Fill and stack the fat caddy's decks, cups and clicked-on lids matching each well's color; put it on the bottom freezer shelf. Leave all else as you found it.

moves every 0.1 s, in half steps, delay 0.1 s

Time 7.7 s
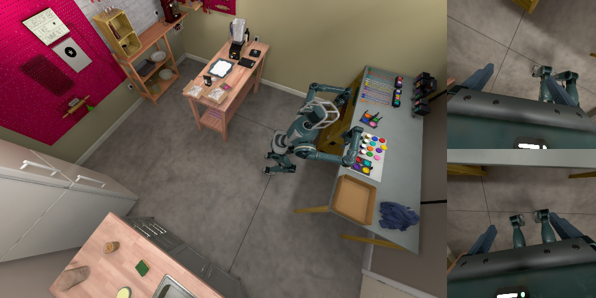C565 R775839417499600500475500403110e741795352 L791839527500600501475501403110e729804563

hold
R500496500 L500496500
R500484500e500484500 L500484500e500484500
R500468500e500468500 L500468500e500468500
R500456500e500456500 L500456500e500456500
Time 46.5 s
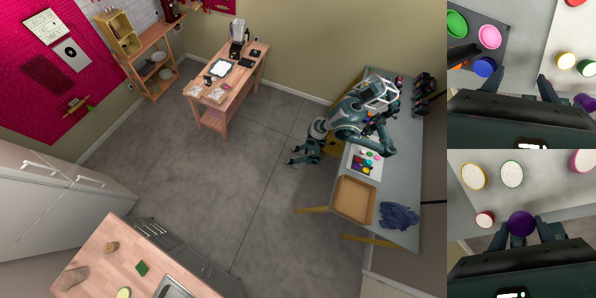C565 R839848438500600501451501413054e815786367 L881847472500600500442500418069e877775544

R465498396 L477500394e526488394
R466500398 L478500396497496500500e516490392
R466500398 L477500394e509494393
R465498396 L477500394500496500500
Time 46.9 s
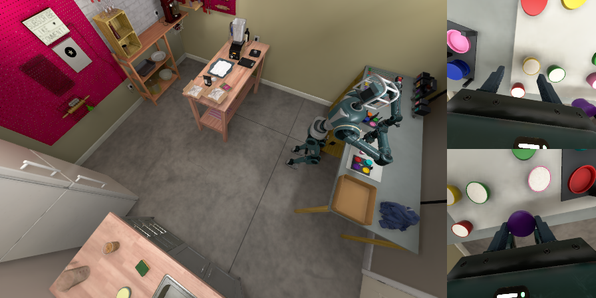C565 R831847417500600500451500413054e798785350 L876847449500600501445500417069e883773521

R465498396 L477500394500496500500
R466498398 L475500396
R466498398 L477500394498498501500
R466498398 L477500394498496501500e472508398
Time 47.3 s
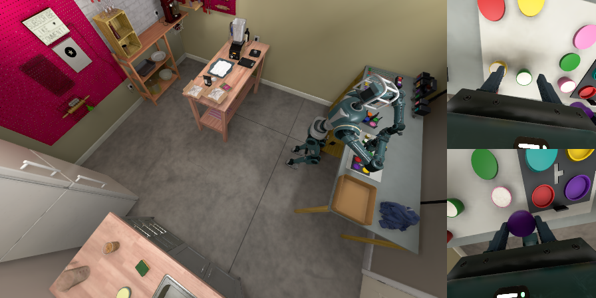C565 R824847395500600500451500413054e775786338 L871847426500600501447501415069e882774498

R466500398 L478502396e465506402
R469498401 L485508395499496498500
R471498409 L493518399499496498500
R478500430 L513532410499496498500
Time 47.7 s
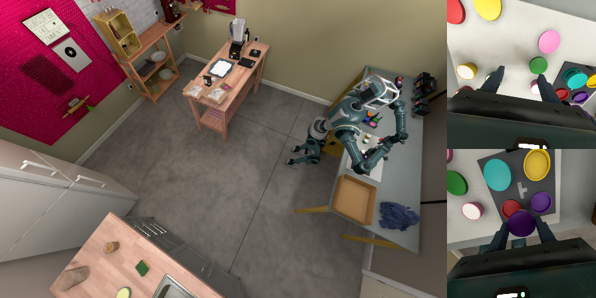C565 R816846373500600500451500413054e753787335 L866848404500600501449500414069e875776476

R484500453 L531542425
R493498477 L533540446498498501500
L524528467
R500500500 L514514486
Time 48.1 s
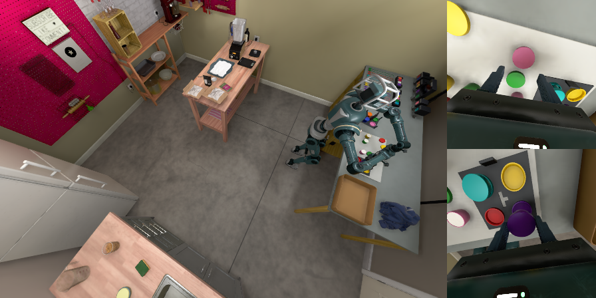C565 R812846362500600500451500413054e743787335 L870855388499600501451500413069e865786461

hold
hold
L503500500
hold
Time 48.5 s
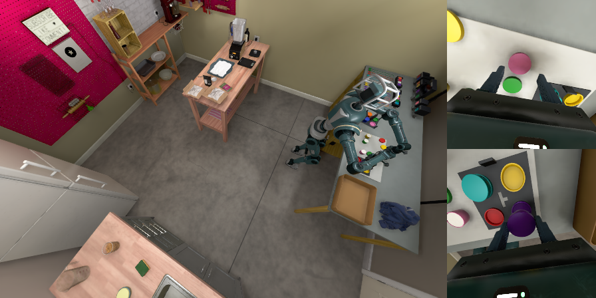C565 R812846362500600500451500413054e743787335 L872857386500600500451500413069e863788459

R500502500 L502502499
R500520500 L506514500
R498538501e501504502 L510528502
R498550501e503506497 L510536502
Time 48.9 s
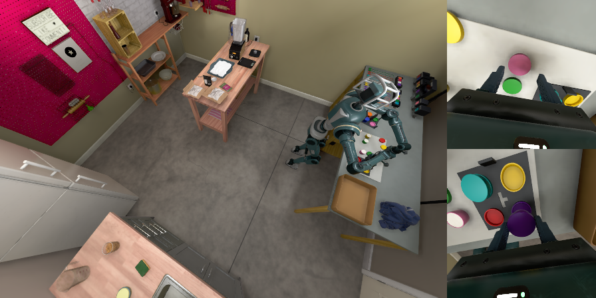C565 R812848362500600500451500413054e743788335 L873858386500600500451500413069e863789459

R498550501 L507536502
R498544501 L504532502
R501532502 L500528500
R501516502 L500516500
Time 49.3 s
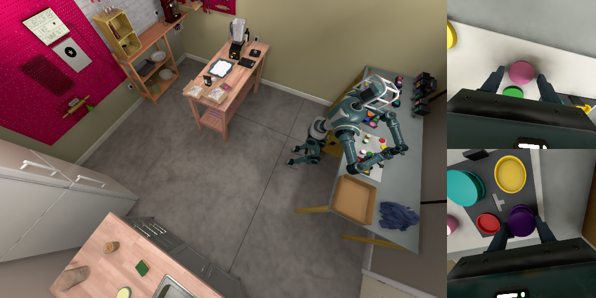C565 R812858362499600500451500413054e744790335 L874865386500600500451500413069e863793458

R500504500
L500500500
R500502500500500500515 L500500500500498500460
L500500500500498500460
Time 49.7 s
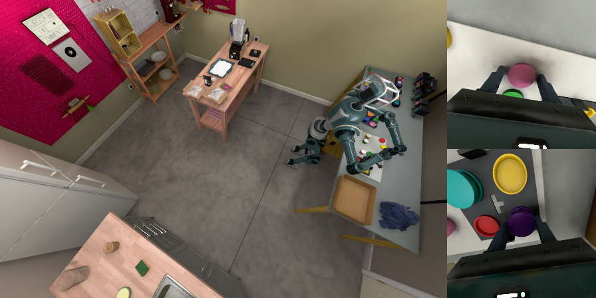C565 R812860363500600500451500413054e745790335 L874867386500600500451500413069e862795458

L500500500500500500460
L500500500500500500460
L500500500500500500490
L500500500500500500490
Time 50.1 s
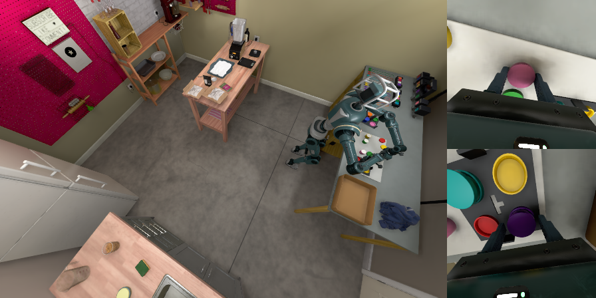C565 R812860363500600500451500413069e745790335 L874867386500600500452500412054e862795458

R500496500 L500496500500500500490
R500486500 L500484500
R500472500 L498466501e505470503
R500456500 L493448504e511458509
